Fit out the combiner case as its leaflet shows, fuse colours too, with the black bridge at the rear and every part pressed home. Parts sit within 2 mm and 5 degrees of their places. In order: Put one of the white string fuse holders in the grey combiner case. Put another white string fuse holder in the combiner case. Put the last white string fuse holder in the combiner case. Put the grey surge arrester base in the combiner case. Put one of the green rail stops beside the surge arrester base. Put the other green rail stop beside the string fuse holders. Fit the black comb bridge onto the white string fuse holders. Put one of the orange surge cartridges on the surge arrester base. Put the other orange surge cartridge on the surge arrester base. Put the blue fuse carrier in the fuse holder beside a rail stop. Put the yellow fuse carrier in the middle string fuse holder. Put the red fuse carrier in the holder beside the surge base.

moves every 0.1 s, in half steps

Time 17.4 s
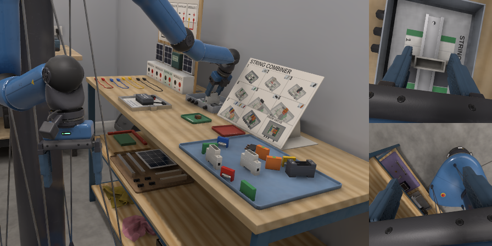C519 R450598417509599492401508489094e388563473 L545606677474586543586500552054e502535600

L498484499
L498468499
L498450496500502500500
L499434489
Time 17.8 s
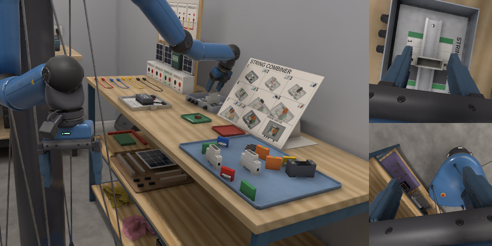C519 R450598417509599492401508489094e388563473 L544600676474587543586500551054e500538599

L498426473500506500500
L496430454502512501500
L493444428502520501500
L493462405502526501500
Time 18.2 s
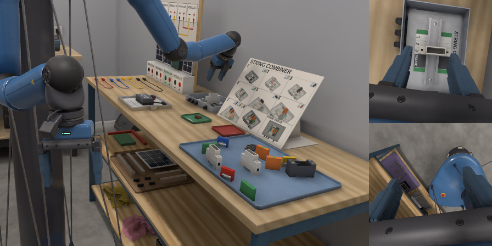C519 R450598417509599492401508489094e388563473 L544585666479586546590499543054e495546590

L492476390503530502500
L491484381503532502500
L491492379503534502500
L491496379503536502500
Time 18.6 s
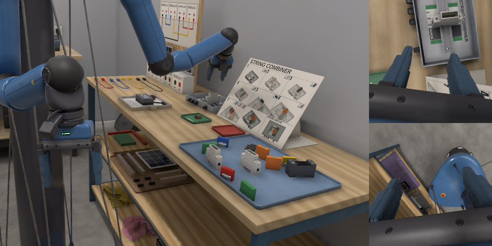C519 R450598417508599492401508489094e388563473 L543581641490585552598499520054e483557574

L491500379502536501500
L492502377502536501500
L492506377502536501500
L492508377503538500500
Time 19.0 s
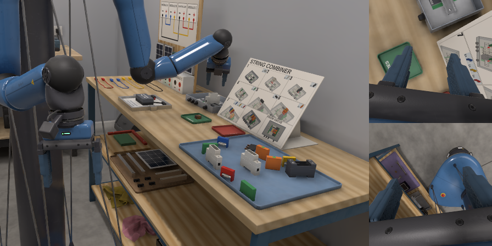C519 R450598417509599492401508489094e388563473 L541581614504584554600500493054e468562561

L493510375503536500500
L494514378503534500500
L494518388502530501500
L494518401500526500500
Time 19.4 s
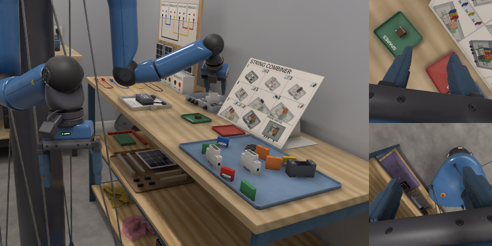C519 R450598417509599492401508489094e388563473 L539583588518582554595500468054e454564557

L496520418500522500500
L497520432500516500500
L500520452500510500500
L499518469498508499500
